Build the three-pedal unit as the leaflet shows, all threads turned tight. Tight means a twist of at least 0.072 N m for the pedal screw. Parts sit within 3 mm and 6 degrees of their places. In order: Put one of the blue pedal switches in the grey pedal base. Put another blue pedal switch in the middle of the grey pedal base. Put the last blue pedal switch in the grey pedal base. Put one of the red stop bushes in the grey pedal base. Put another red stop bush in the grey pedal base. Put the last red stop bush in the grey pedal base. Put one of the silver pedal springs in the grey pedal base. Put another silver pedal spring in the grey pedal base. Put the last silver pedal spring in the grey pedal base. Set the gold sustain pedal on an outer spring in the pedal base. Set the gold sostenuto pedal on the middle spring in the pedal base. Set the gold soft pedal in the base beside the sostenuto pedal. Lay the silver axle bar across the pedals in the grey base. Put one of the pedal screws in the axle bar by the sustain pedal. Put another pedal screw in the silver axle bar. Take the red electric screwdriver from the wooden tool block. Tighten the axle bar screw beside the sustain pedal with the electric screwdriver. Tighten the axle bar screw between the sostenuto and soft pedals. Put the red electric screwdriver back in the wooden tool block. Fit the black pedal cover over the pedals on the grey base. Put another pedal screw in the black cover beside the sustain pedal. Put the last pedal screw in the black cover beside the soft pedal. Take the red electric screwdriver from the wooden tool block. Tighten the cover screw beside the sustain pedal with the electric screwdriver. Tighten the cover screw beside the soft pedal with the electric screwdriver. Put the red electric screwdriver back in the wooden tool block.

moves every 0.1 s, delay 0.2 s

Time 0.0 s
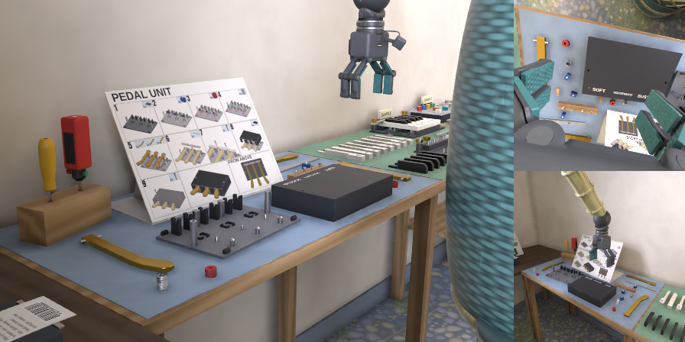C515 R566547606500600500426500433112e627406545

hold
R500498500
R500494500e500494500
R500488499e499488500
R500483499e499482500
R500478499e501480500
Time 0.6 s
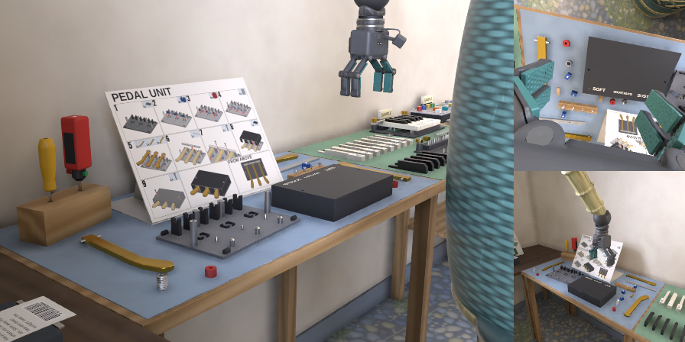C515 R566546607500600500426500433112e627405544

R499474500e502478498
R500474500e502478498
R500478499e500479499
R500480499e499480500
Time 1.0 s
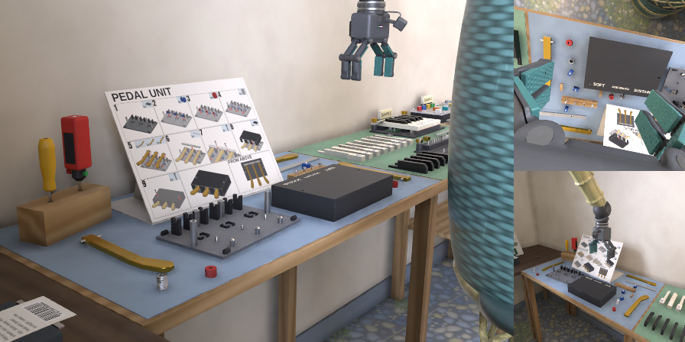C515 R566536606500600500426500433112e628396544

R499480500e500480500
R500480500e500480501
R500480500e500479501
R500479500e500479500
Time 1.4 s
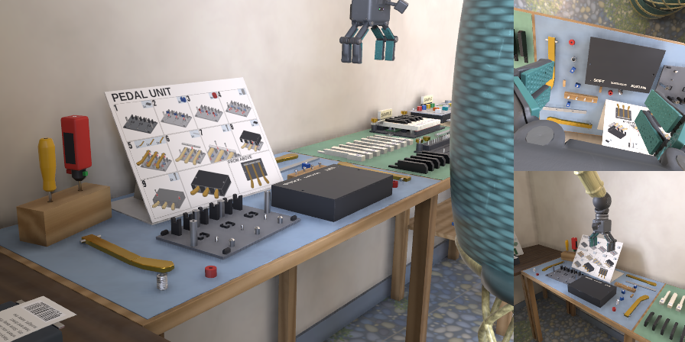C515 R566527606500600500426500433112e628387544

R499480499e499480500
R500480499e499480500
R500479500e500479500
R500479500e500479500
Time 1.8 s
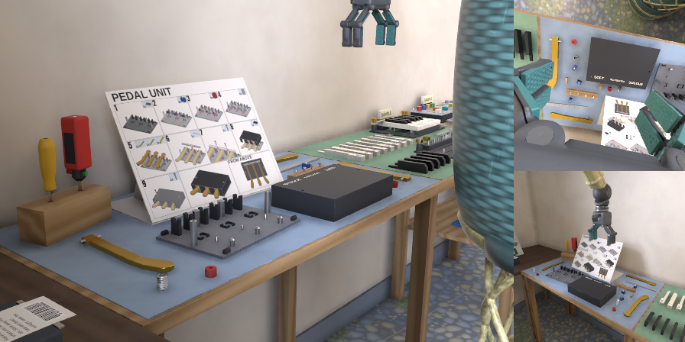C515 R566517606500600500426500433112e628378544

R500479499e500479500
R500479499e500479500
R499479500e500479500
R499480500e500480501
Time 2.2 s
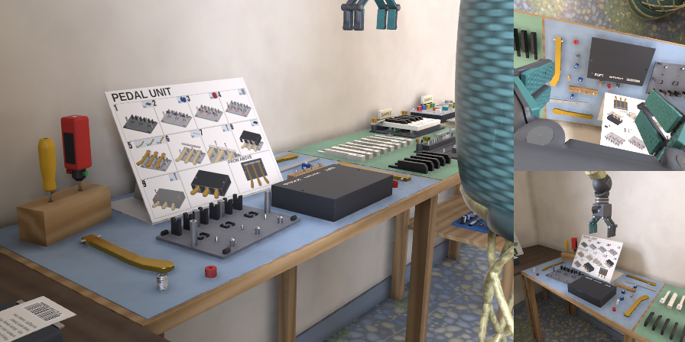C515 R566509606500600500426500433112e628369544

R500484500e498481502
R500489499e498485503
R500495499e499492502
hold
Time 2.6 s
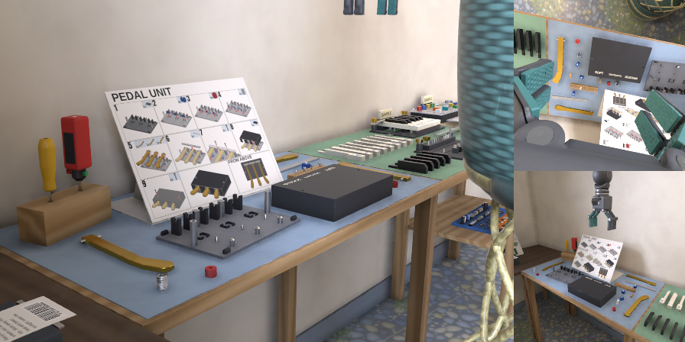C515 R566500607500600500426500433112e627360544

hold
hold
hold
B500500503
B500500516
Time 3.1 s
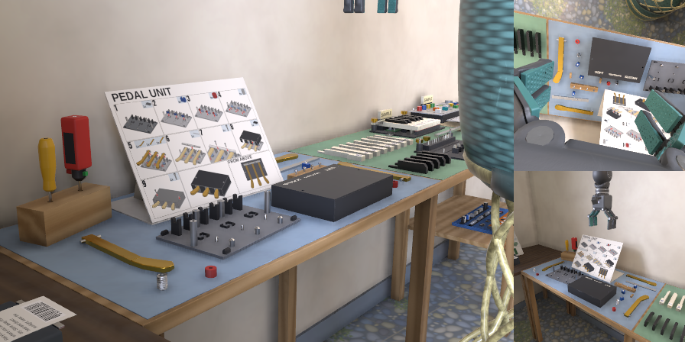C515 R566499606500600500426500433112e627358545

B500500532
R496499499 B500500541
R496499499 B500500538
B500500523
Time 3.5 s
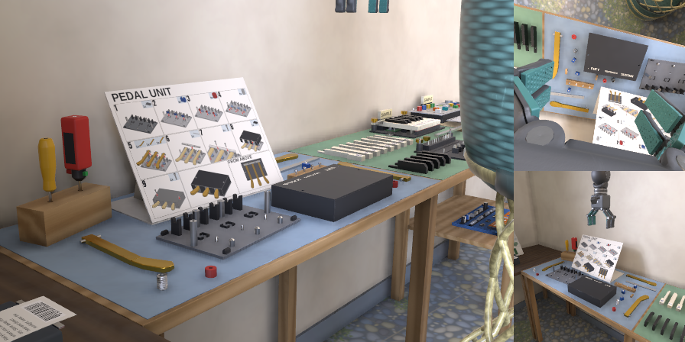C515 R558499604500600500429500429112e622358545

R503499500
R505499501
hold
hold
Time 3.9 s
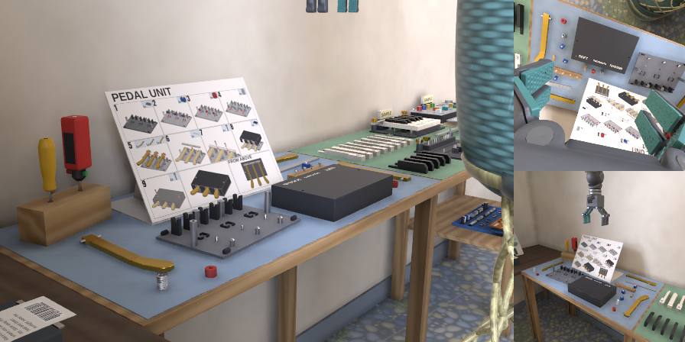C515 R544499599500600500435501424112e612358546

hold
hold
hold
hold
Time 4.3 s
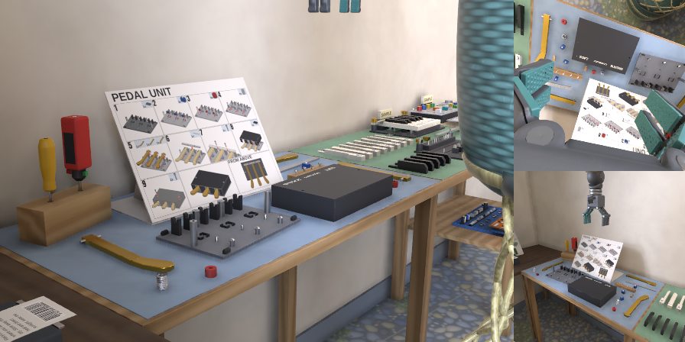C515 R544499600500600500435500424112e613358546

hold
hold
Re507502505
Re517506514
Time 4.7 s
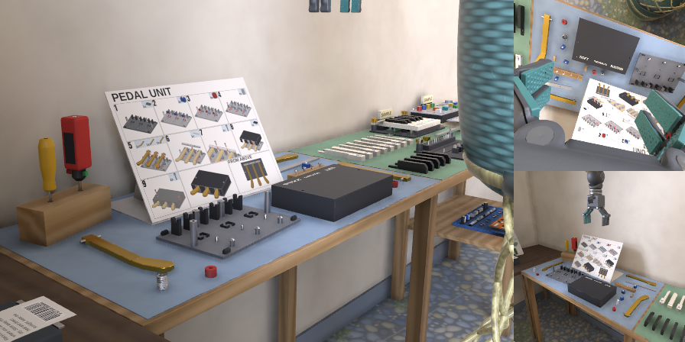C515 R545499600500600500435500424112e613358546

Re524509520
Re526511522
Re526512523
Re526514523
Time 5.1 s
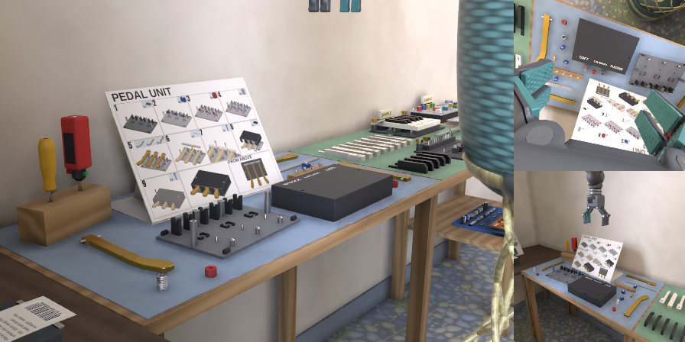C515 R545499600500600500435500424112e619360551

Re526516523
Re526518523
Re525519523
Re525521524
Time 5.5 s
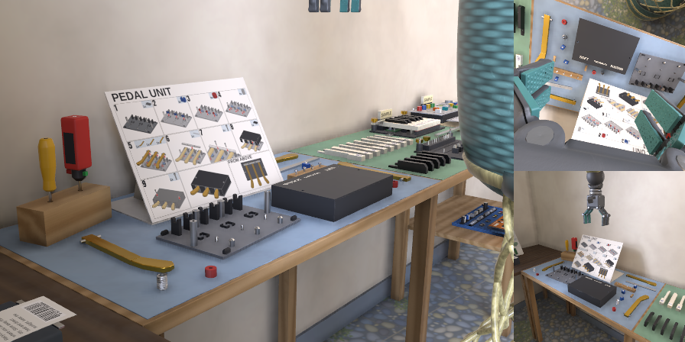C515 R544499600500600500435500424112e630367561

Re525523524
R500499499e524525524
Re523527523
Re522529523
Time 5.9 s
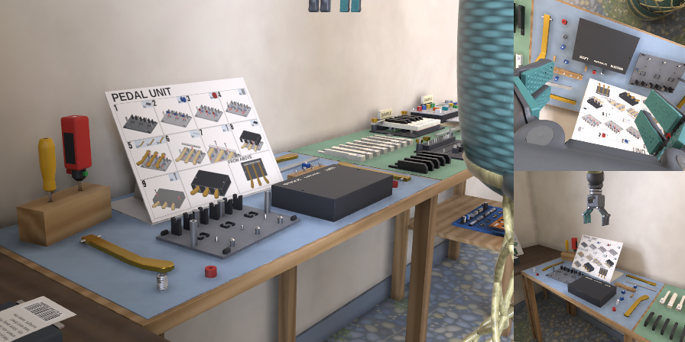C515 R545499600500600500435500424112e641376571

Re521530523
Re519531522
Re518532521
Re516533520
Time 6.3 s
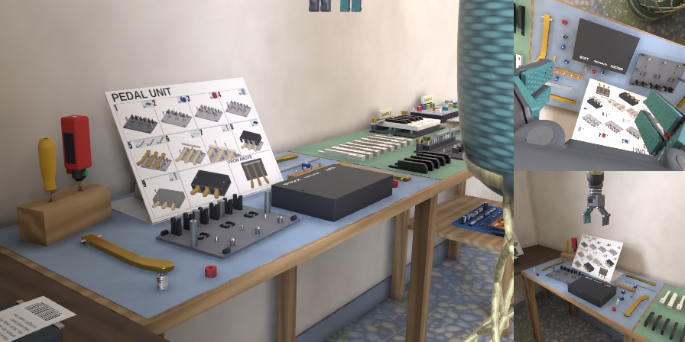C515 R545499600500600500435500424112e650388581

Re515533519
R500500500e513533518
Re512533517
Re510533515
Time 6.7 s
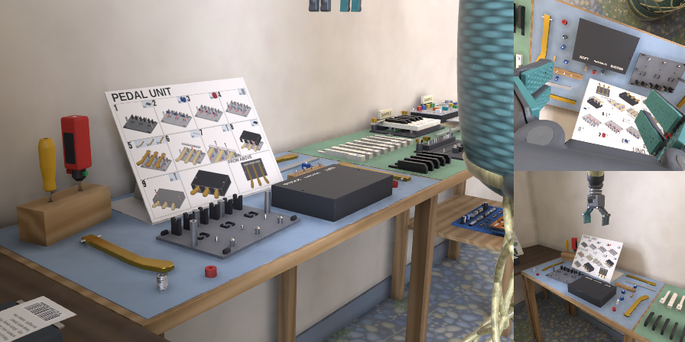C515 R545499600500600500435500424112e657402590

Re508532514
Re507531513
Re505526510
R500500499
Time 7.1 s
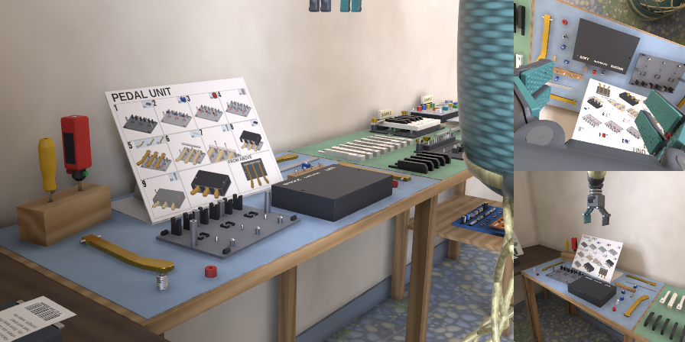C515 R545499600500600500435500424112e662416596

hold
hold
hold
hold
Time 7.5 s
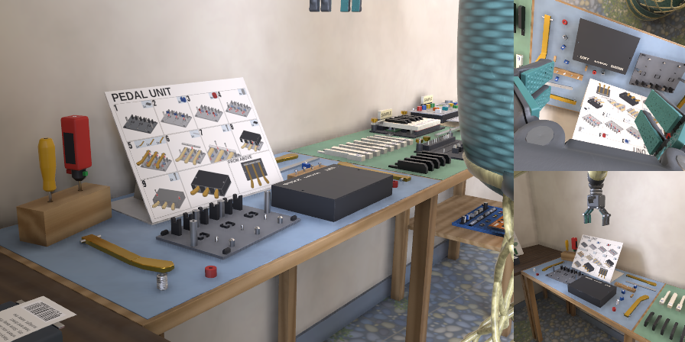C515 R545499600500600500435500424112e663423599

R501502502500501500500
R503507505500502500492
R505520509500504500500e505513504
R508532513500505500488
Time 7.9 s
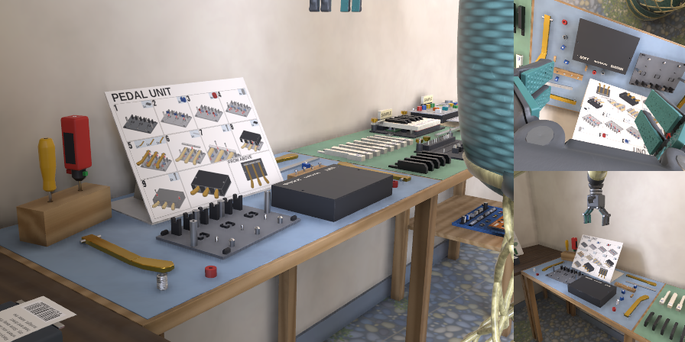C515 R545499600500600500434500424112e663423599

R510541517500506500500
R511545519500507500493
R511546519501507500500e505520505
R511545518501507500492
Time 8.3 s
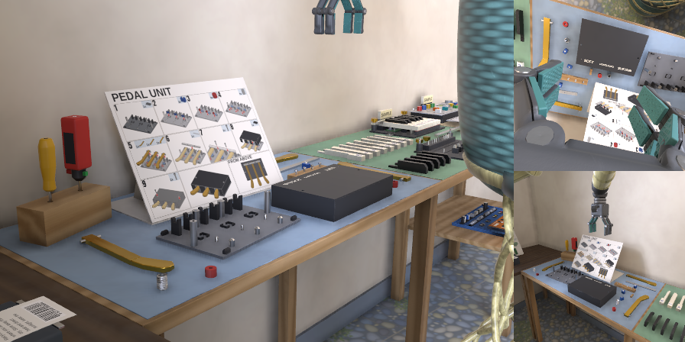C515 R548512606500600500429500429097e665429601

R512545518500507501500
R512545519500507501493
R512546518501508500500e499518505
R511546518501507500493e498518505
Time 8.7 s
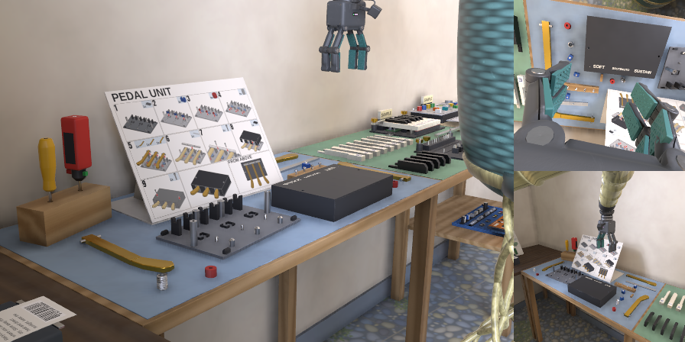C515 R553532614500600500422500437081e667436603

R511546519500507500500e496517505
R511545518500507500493e496514504
R511545518501507501500e495514504
R511545519501507501493e492517505
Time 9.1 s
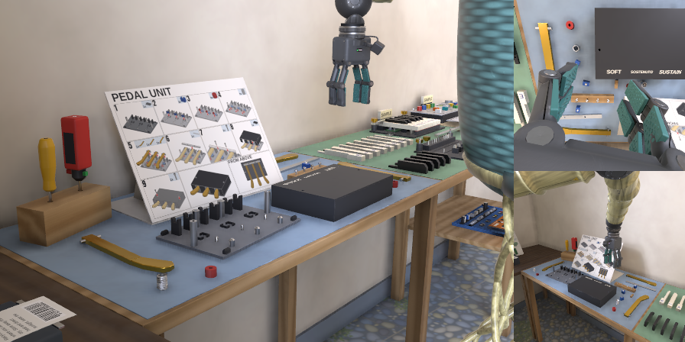C515 R559553623500600499416500446067e665444605

R511545519501508500500e491516505
R511545518501507500495e489516505
R510542516500506500500e488517505
R508538513500506500500
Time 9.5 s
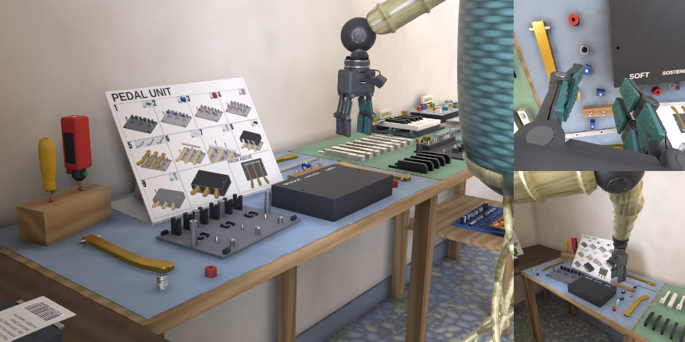C515 R563571630500600500411500455052e662451607

R505527507
R501516502
R500506500501500501500
R500501499
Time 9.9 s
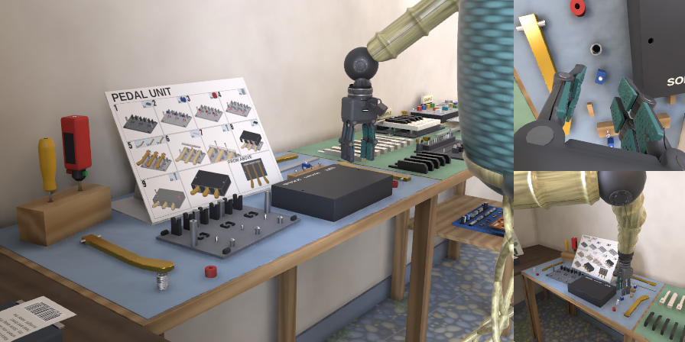C515 R567590637501600499407500463047e656457609

R500499499
hold
hold
hold
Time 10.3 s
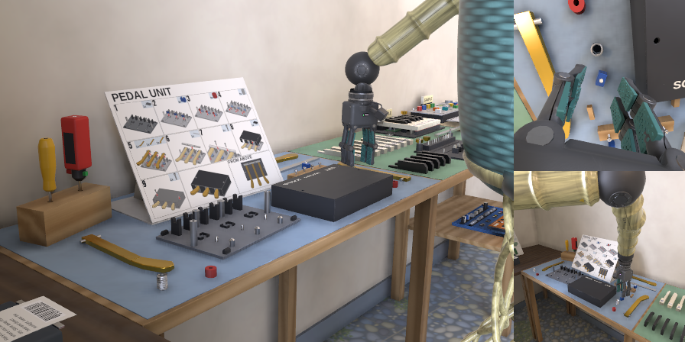C515 R568592637500600500407500463047e656457609

R499498499
hold
hold
hold
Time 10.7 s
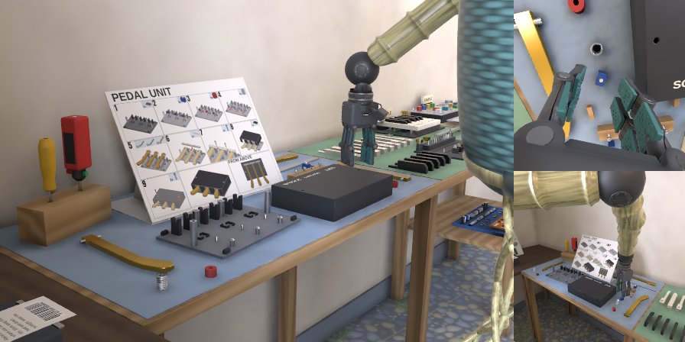C515 R567592637500600500407500463047e656457609

R500505498500500500490
R500511497500500500484
R500515497
R500516498500499500492
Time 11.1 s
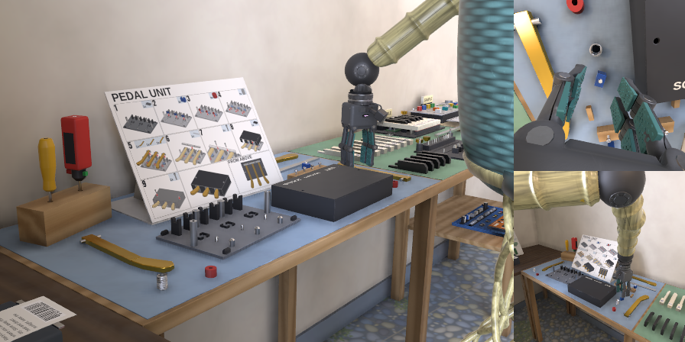C515 R567593637500600500407500463043e655457609

R500515498e493510502
R500511499500500500500
R500506499
R500501500500500500483
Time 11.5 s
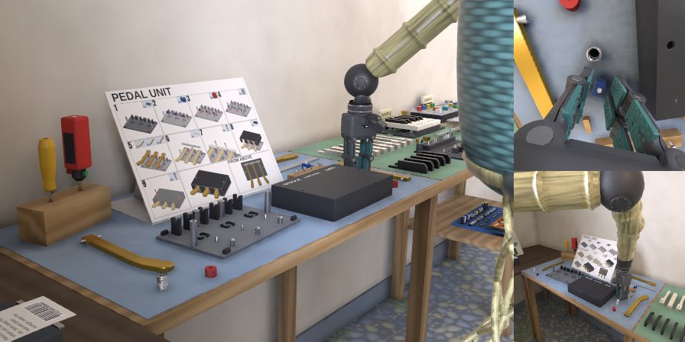C515 R567599636500600500407500463027e652460610

hold
hold
hold
R500499499
